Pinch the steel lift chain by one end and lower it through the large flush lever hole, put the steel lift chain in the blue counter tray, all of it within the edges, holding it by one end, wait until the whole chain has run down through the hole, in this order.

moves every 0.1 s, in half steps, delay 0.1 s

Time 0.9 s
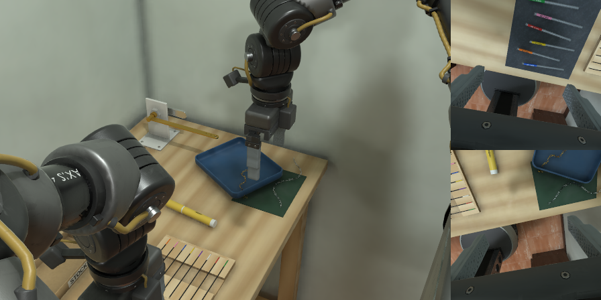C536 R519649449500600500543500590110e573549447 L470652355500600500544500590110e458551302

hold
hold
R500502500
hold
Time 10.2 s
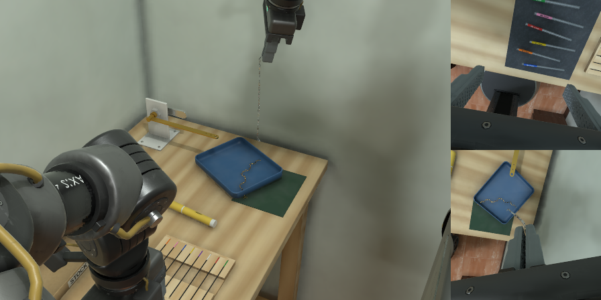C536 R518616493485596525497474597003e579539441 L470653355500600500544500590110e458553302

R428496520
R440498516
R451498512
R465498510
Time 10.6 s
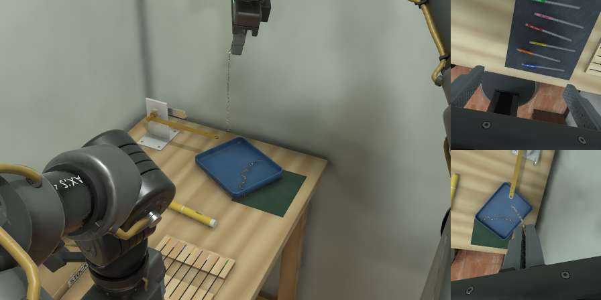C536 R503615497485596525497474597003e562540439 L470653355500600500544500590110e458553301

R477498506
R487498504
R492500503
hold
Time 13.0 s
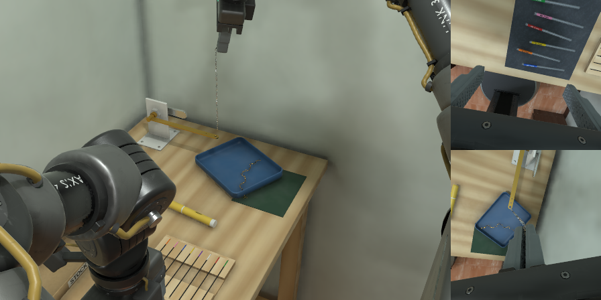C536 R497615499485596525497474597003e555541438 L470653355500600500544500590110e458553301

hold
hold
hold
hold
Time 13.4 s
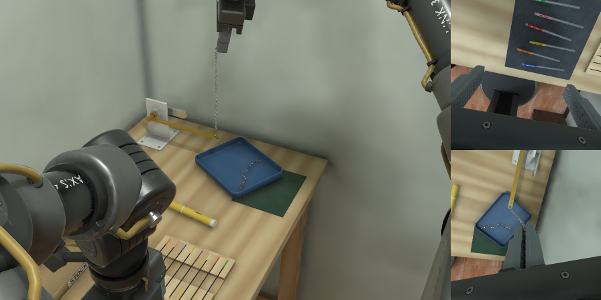C536 R497615499485596525497474597003e555541438 L470653355500600500544500590110e458553301

hold
hold
hold
hold
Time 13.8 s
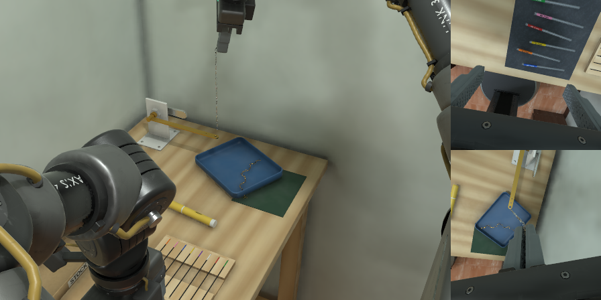C536 R497615499485596525497474597003e555541438 L470653355500600500544500590110e458553301

R500500498
R500502498
R500504500
R498506500
R498508500
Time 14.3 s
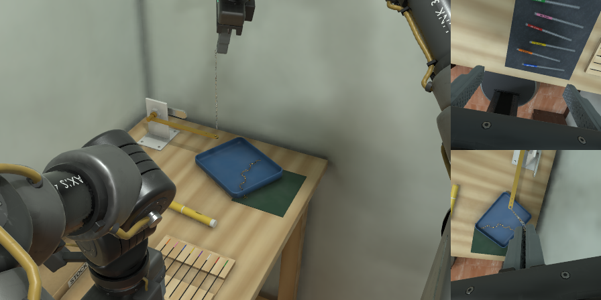C536 R497615499485596525497474597003e555541438 L470653355500600500544500590110e458553301

R498508500
R500508500
R500508500
R500508500
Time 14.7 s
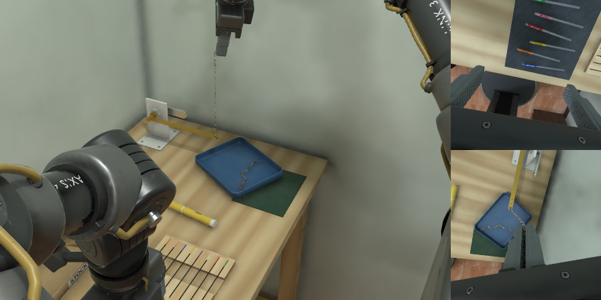C536 R497617499485596525497474597003e555542439 L470653355500600500544500590110e458553301

R498508500
hold
R498502500
R500500500
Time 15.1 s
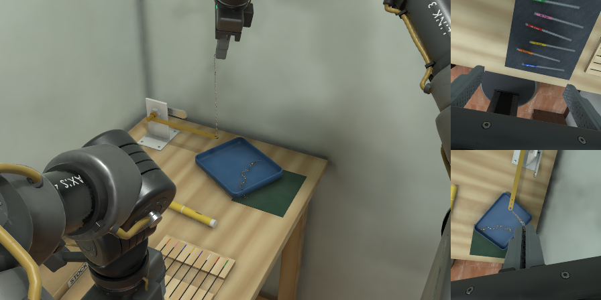C536 R496619499485596525497474597003e555543439 L470653355500600500544500590110e458553301

hold
hold
hold
hold
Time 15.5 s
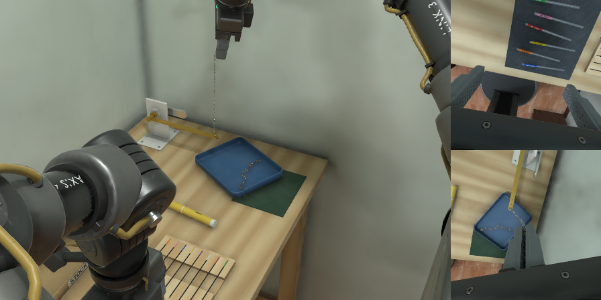C536 R496619499485596525497474597003e555543439 L470653355500600500544500590110e458553301

hold
hold
hold
hold
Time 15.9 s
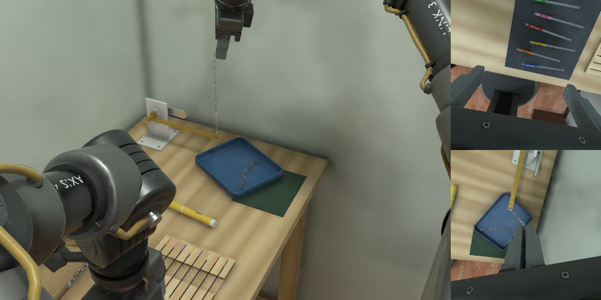C536 R496619499485596525497474597003e555543439 L470653355500600500544500590110e458553301

hold
hold
hold
hold
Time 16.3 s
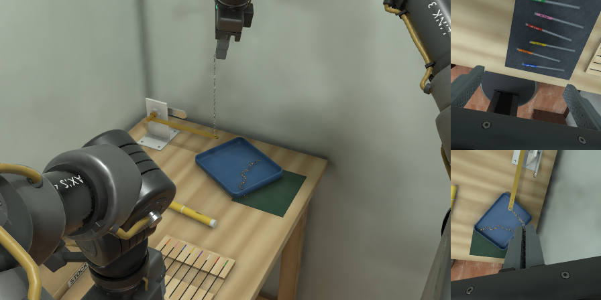C536 R496619499485596525497474597003e555543439 L470653355500600500544500590110e458553301

hold
hold
hold
hold
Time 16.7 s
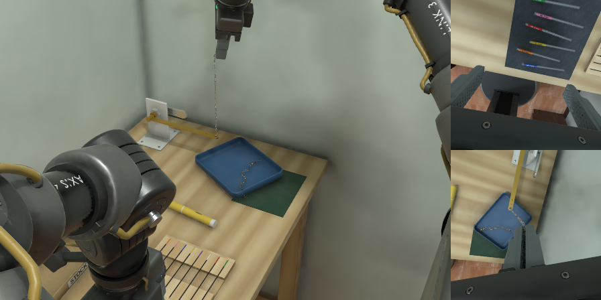C536 R496619499485596525497474597003e555543439 L470653355500600500544500590110e458553301

hold
hold
hold
hold
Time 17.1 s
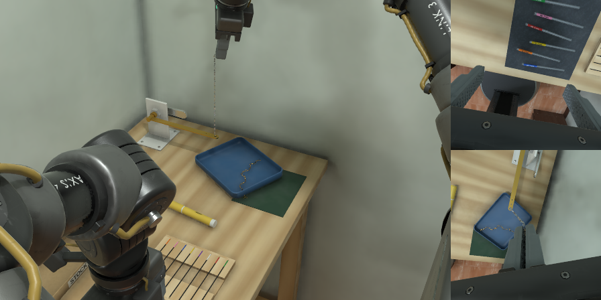C536 R496619499485596525497474597003e555543439 L470653355500600500544500590110e458553301

hold
hold
hold
hold
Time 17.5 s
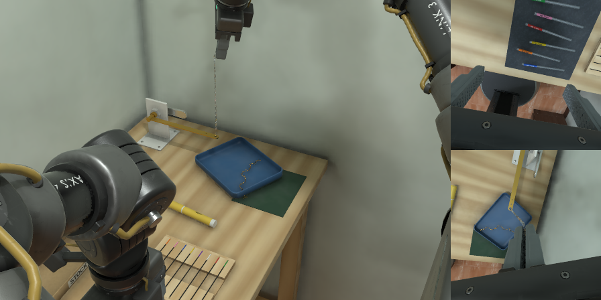C536 R496619499485596525497474597003e555543439 L470653355500600500544500590110e458553301

hold
R498500500
hold
R498502500
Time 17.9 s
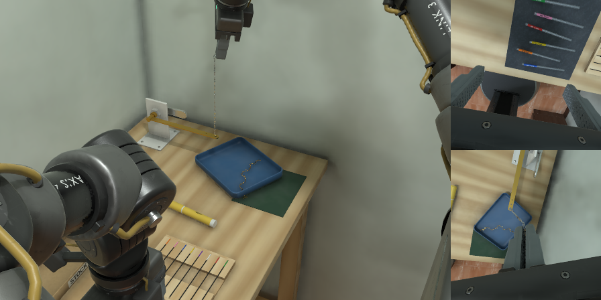C536 R496619499485596525497474597003e555543439 L470653355500600500544500590110e458553301

R498502500
R498504500
R498504500
R498506500
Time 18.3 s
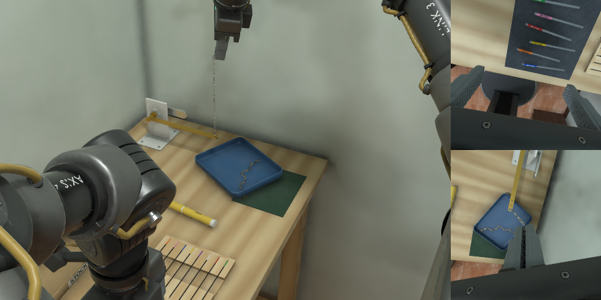C536 R496619499485596525497474597003e554543439 L470653355500600500544500590110e458553301

R500506500
R500508500
R500510498
R500510498
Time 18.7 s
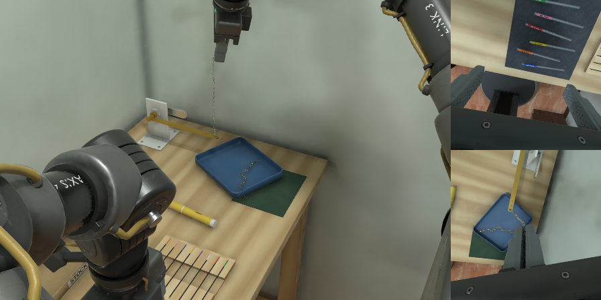C536 R496621499485596525497474597003e554544440 L470653355500600500544500590110e458553301

R500510500
R500508500
R500506500
R500504498
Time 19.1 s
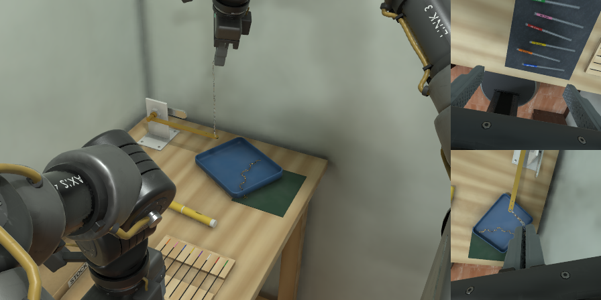C536 R496623499485596525497474597003e554545440 L470653355500600500544500590110e458553301

R500504498
hold
R500502500
hold
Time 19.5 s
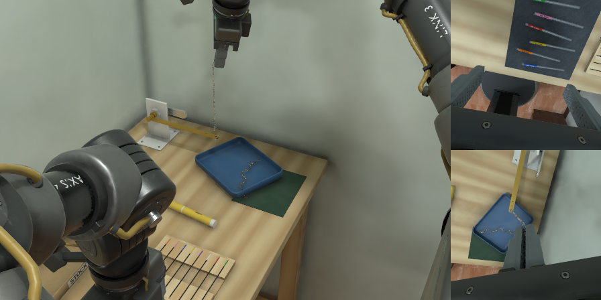C536 R496624499485596525497474597003e554546441 L470653355500600500544500590110e458553301

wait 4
R500502500
R500508500
R500518500
R500526498
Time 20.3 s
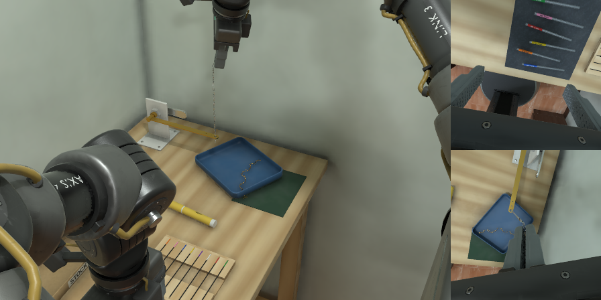C536 R496624499485596525497474597003e554546441 L470653355500600500544500590110e458553301

R500536500
R502544500
R502548500
R500548498
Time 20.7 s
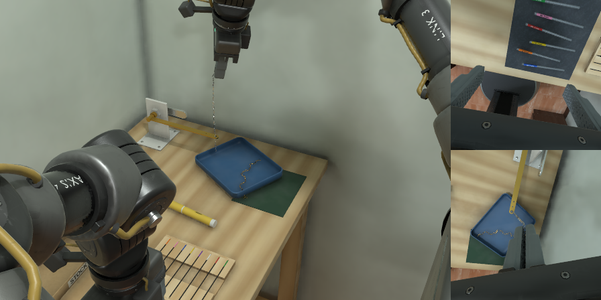C536 R496631499485596525497474597003e554549443 L470653355500600500544500590110e458553301

R500548500
R500548498
R500548500
R500548498
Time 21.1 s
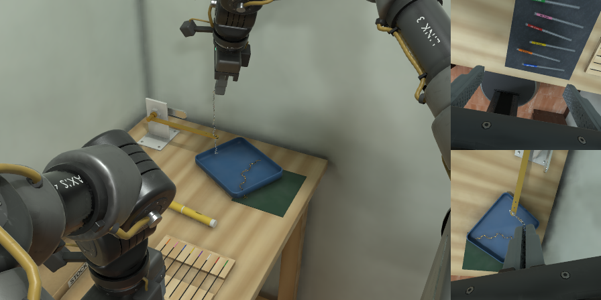C536 R496641499485596525497474597003e554554445 L470653355500600500544500590110e458553301

R500548500
R500550500
R502550500
R500548500
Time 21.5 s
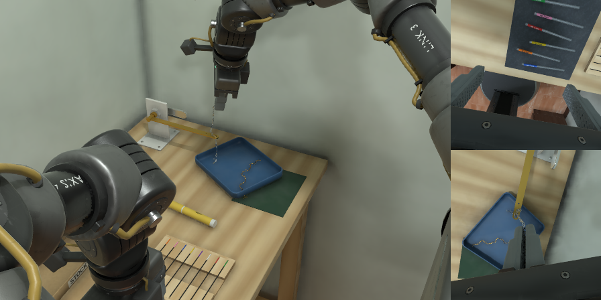C536 R496651499485596525497474597003e553559447 L470653355500600500544500590110e458553301

R500546498
R500544500
R500538500
R500532498
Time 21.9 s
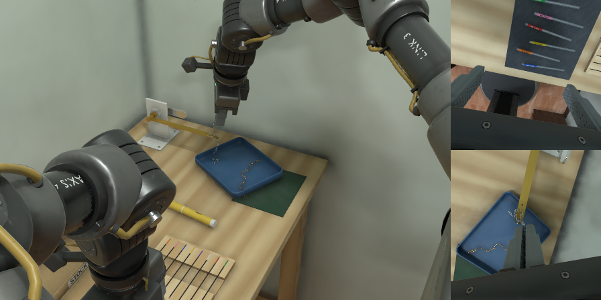C536 R496661499485596525497474597003e552565448 L470653355500600500544500590110e458553301

R500520498
R502512498
R500504500
hold
